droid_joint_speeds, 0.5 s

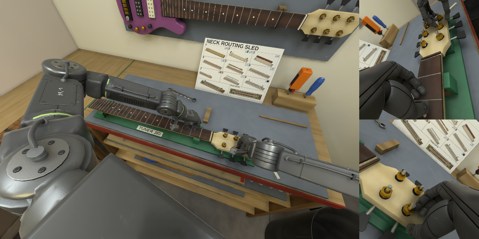R joints 81 30 -112 113 31 -61 93, 469 -21 73, -1 7 -100, 97 24 0, 23, tips 13 23 105, 18 59 106, 3 57 105, -10 57 102, -23 58 92. L joints 78 66 -107 119 55 -32 24, 448 196 81, 1 -1 -100, -73 68 -2, 13, tips 13 -28 103, 17 -52 104, 3 -54 105, -11 -56 102, -23 -58 92. Torso joints 853. Base. Head 33 52. Camera 114 42 616, 51 34 -79, 55 -84 0

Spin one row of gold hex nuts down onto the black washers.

[0.01, -0.05, 0.01, -0.14, 0.07, 0.08, -0.07, 0.74, 0.000, 0.000, 0.000, 0.000, 0.000, 0.000, -0.001, -0.002, -0.001, 0.000, 0.000, 0.000, 0.000, 0.000, 0.000, 0.00, 0.00, 0.00, -0.01, 0.00, 0.01, -0.01, 0.77, 0.000, 0.000, 0.000, 0.000, 0.000, 0.000, 0.000, 0.000, 0.000, 0.000, 0.000, 0.000, 0.000, 0.000, 0.000, 0.001, 0.000, 0.000, 0.000, 0.00, 0.00]
